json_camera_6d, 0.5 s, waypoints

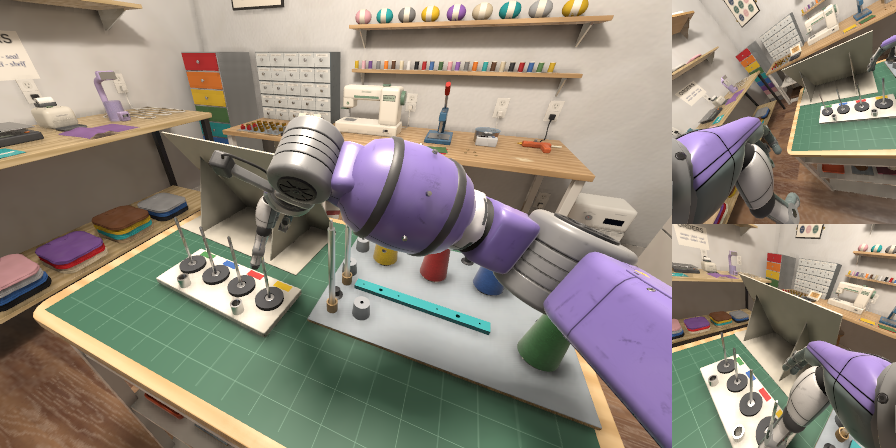R -125 25 458, -39 78 49, -5 -55 84, 96, tips 15 -11 123, 24 101 125, 6 104 125, -10 41 66. L -465 40 154, 0 84 54, 20 53 -83, 40, tips 15 -9 116, 15 -84 116, 7 -43 74, -10 -40 66. Base. Camera 433, 0 -84 -54
{"right": {"position": [-0.125, 0.025, 0.458], "rotation": [-0.918, -0.303, -0.255, -0.052, -0.547, 0.835], "gripper": 0.096, "thumb": [0.015, -0.011, 0.123], "index": [0.024, 0.101, 0.125], "middle": [0.006, 0.104, 0.125], "ring": [-0.010, 0.041, 0.066]}, "left": {"position": [-0.465, 0.040, 0.154], "rotation": [0.981, -0.108, 0.164, 0.196, 0.527, -0.827], "gripper": 0.040, "thumb": [0.015, -0.009, 0.116], "index": [0.015, -0.084, 0.116], "middle": [0.007, -0.043, 0.074], "ring": [-0.010, -0.040, 0.066]}, "base": [0.000, 0.000, 0.000]}

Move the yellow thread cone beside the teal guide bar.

{"right": {"position": [-0.045, -0.044, 0.438], "rotation": [-0.921, -0.290, -0.260, -0.063, -0.548, 0.834], "gripper": 0.065, "thumb": [0.015, 0.007, 0.124], "index": [0.024, 0.085, 0.125], "middle": [0.006, 0.087, 0.125], "ring": [-0.010, 0.041, 0.065]}, "left": {"position": [-0.465, 0.039, 0.154], "rotation": [0.981, -0.107, 0.164, 0.196, 0.527, -0.827], "gripper": 0.039, "thumb": [0.015, -0.009, 0.115], "index": [0.015, -0.085, 0.116], "middle": [0.007, -0.043, 0.074], "ring": [-0.010, -0.040, 0.065]}, "base": [0.000, 0.000, 0.000]}
